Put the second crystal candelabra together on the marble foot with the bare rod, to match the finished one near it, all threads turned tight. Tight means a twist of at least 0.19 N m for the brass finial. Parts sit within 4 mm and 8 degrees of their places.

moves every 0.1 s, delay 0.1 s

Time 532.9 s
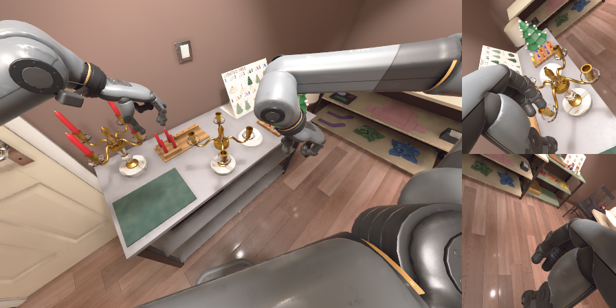C550 R551585319506600501599494515038t516520623i526573624m506574625r487541566e606518288 L444567330501600502430502428039t517481624i526425625m506425625r487460567e379543245 E484550

B489501431
B490501439
B491501447
B492501456
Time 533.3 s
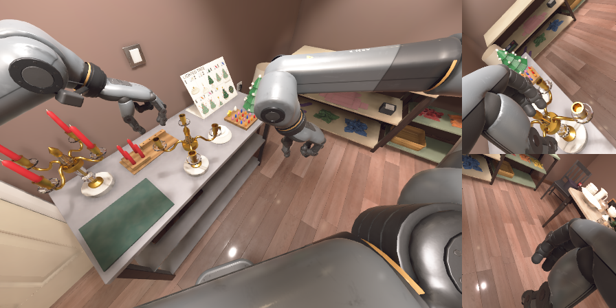C550 R551585319505600501599494515038t516520623i526573624m506574625r487541566e605518290 L444567330501600502430502428039t517481624i526425625m506425625r487460567e378543244 E484550

B494501465
L499500499 B496500476
B498500488
R498500501 L497501500 B503500497
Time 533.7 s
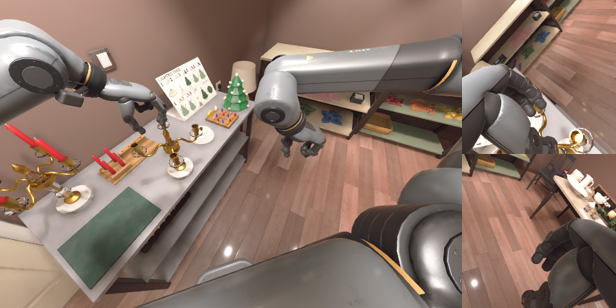C550 R551585319505600501599494515038t516520623i526573624m506574625r487541566e604518292 L444567330500600502430502428039t517481624i526425625m506425625r487460567e377543242 E484550

R497500501 B515500500
B530500500
R499502505499500500500 B543500499
B551500499
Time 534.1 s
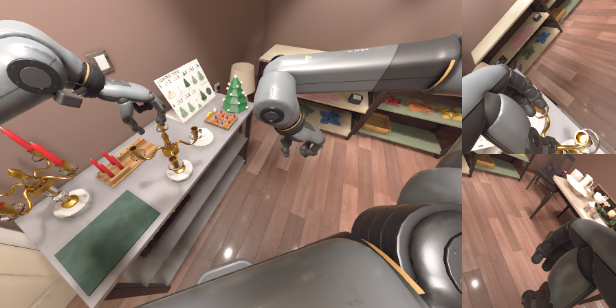C550 R550585319506600502599494515038t516520623i526573624m506574625r487541566e603519297 L444566330501600503430502428039t517481624i526425625m506425625r487460567e376543246 E484550

B554500499
B551500499
B542500500
B529500500
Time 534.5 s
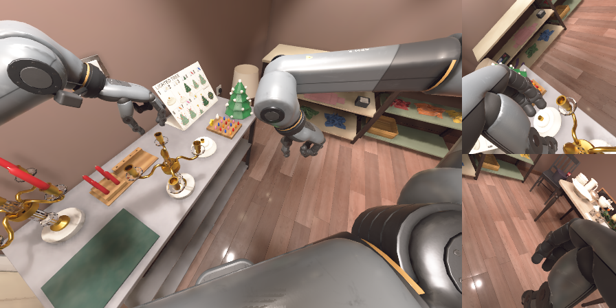C550 R551585319506600500599494515038t517520623i526573624m506574625r487541566e604518293 L444567329501600502430502428039t517481624i526425625m506425625r487460567e377543242 E484550

B514500500
hold
hold
hold
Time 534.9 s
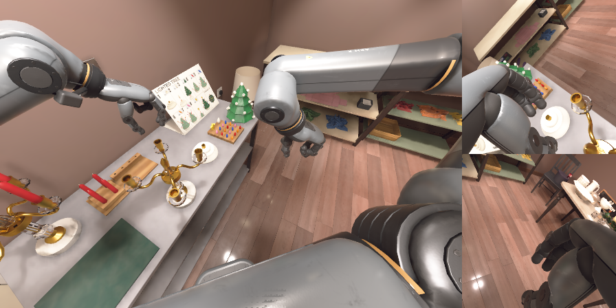C550 R551585319506600500599494515038t516520623i526573624m506574625r487541566e604518292 L444567330501600502430502428039t517481624i526425625m506425625r487460567e378543241 E484550

R499500501
hold
hold
hold
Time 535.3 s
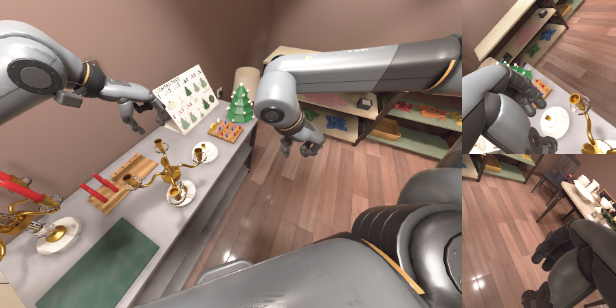C550 R551585319506600501599494515038t516520623i526573624m506574625r487541566e604518292 L444567330501600502430502428039t517481624i526425625m506425625r487460567e378543241 E484550

hold
E505500
E526500
E558500
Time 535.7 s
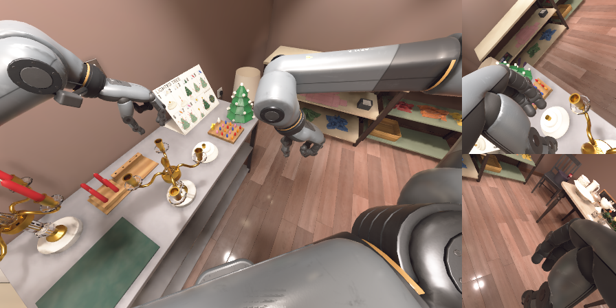C550 R552585318505600501599495514038t516520623i526573624m506574625r487541566e604518292 L445567330501600502430502429039t517481624i526425625m506425625r487460567e378543243 E485550

E590500
E611500
E615500
E601500
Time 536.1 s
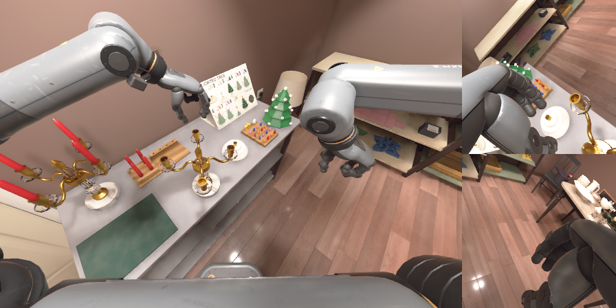C550 R582585294505600499597495476038t516520623i526573624m506574625r487541566e622518249 L487567344501600502408502460039t517481624i526425625m506425625r487460567e393543288 E506550

E571500
hold
hold
hold
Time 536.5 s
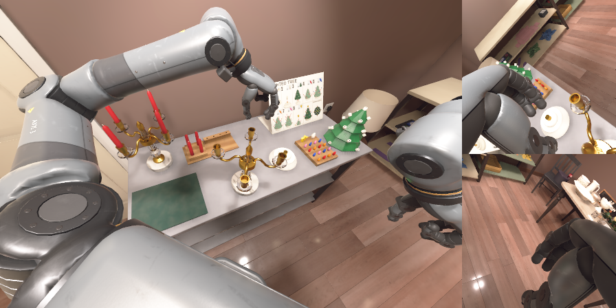C550 R599585267505600497585495448038t516520623i526573624m506574625r487541566e623518212 L523567343502600501401502489039t517481624i526425625m506425625r487460567e416543317 E524550

hold
hold
hold
L499501501500499500500t500499500i500501500m500501500
L494506505500495500500t500498500
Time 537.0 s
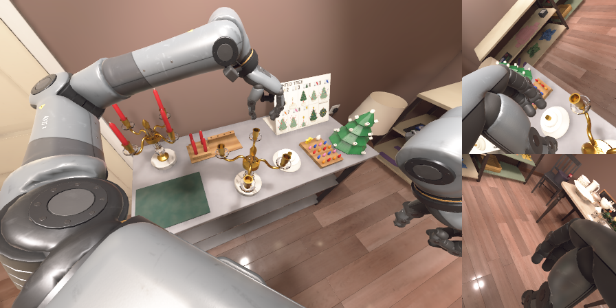C550 R599585266505600497585495448038t516520623i526573624m506574625r487541566e623518211 L524567343502600501401502489039t517481624i526425625m506425625r487460567e417543318 E524550

L488513509500490500500t500492499i500504500m500504499r500500499
L483517512500485500500t500498500i500501500m500501500r500500501
L482520514500483500500t500493499i500504499m500504499r500500499
L482521515500482500500t500502500i500501500m500501500r500500501
